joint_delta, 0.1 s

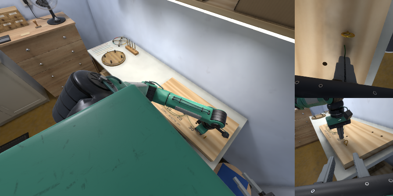R joints -14 39 -10 110 107 -52 97, 429 -197 151, 30 91 -28, 95 -32 0, 41. L joints 41 20 -70 94 42 -97 -25, 500 64 68, 0 11 -99, -100 0 0, 1. Torso joints 801. Base. Camera 97 56 780, 34 46 -82, 80 -60 0

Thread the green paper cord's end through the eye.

R530497479482492485500490 L500500500499500500499499 B500500500
